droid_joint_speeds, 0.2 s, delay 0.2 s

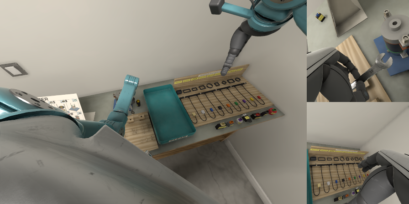R joints 90 5 -63 94 51 -112 73, 458 22 577, 0 0 -100, 100 0 0, 96, tips 15 -12 123, 21 106 124, 4 106 125. L joints 17 5 22 79 -18 -105 121, 376 419 138, 29 -16 -94, 78 -52 33, 2, tips 19 -34 106, 19 -57 108, 7 -45 63. Torso joints 592. Base. Camera 75 41 782, 51 33 -79, 55 -84 0

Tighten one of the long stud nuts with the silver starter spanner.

[0.00, 0.00, 0.00, -0.01, 0.00, 0.00, 0.00, 0.00, 0.000, 0.000, 0.000, 0.000, 0.000, 0.000, 0.000, 0.000, 0.000, -0.57, 0.08, -0.34, 0.44, 0.14, 0.21, -0.32, 1.00, 0.000, 0.000, 0.000, 0.000, 0.000, 0.000, 0.000, 0.000, 0.000, 0.000, 0.000, 0.000, 0.00]
